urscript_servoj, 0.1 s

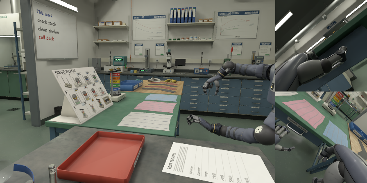R joints 91 57 -83 135 -120 88 -101, 453 -180 903, 0 0 -100, 100 -2 0, 50, tips 15 14 124, 23 79 126, 6 79 126, -10 40 66, -21 39 59. L joints 34 17 -82 81 -69 -72 111, 596 18 702, 89 0 -45, -45 0 -89, 22, tips 105 -45 71, 23 -80 105, 5 -84 111, -14 -78 106, -29 -72 104. Torso joints 562. Base. Camera 621 1261 1150, 26 -95 -18, -97 -26 1
servoj([1.5938, 0.9937, -1.4544, 2.3547, -2.0965, 1.5328, -1.7695]) # right
rq_move(122) # right
set_thumb([0.015, 0.014, 0.124]) # right
set_index([0.023, 0.079, 0.126]) # right
set_middle([0.006, 0.079, 0.126]) # right
set_ring([-0.010, 0.040, 0.066]) # right
set_little([-0.021, 0.039, 0.059]) # right
servoj([0.5982, 0.2904, -1.4262, 1.4105, -1.1981, -1.2593, 1.9312]) # left
rq_move(196) # left
set_thumb([0.105, -0.045, 0.071]) # left
set_index([0.023, -0.080, 0.105]) # left
set_middle([0.005, -0.084, 0.111]) # left
set_ring([-0.014, -0.078, 0.106]) # left
set_little([-0.029, -0.072, 0.104]) # left
set_torso([0.562])
set_base([0.000, 0.000, 0.0000])

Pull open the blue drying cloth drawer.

rq_move(121) # right
set_thumb([0.014, 0.014, 0.124]) # right
set_index([0.024, 0.080, 0.125]) # right
set_ring([-0.010, 0.041, 0.066]) # right
servoj([0.6074, 0.2155, -1.4456, 1.2610, -1.2799, -1.2767, 2.0294]) # left
rq_move(185) # left
set_thumb([0.107, -0.040, 0.069]) # left
set_index([0.023, -0.081, 0.105]) # left
set_middle([0.005, -0.084, 0.112]) # left
set_little([-0.029, -0.074, 0.105]) # left
set_base([0.000, 0.000, 0.0006])
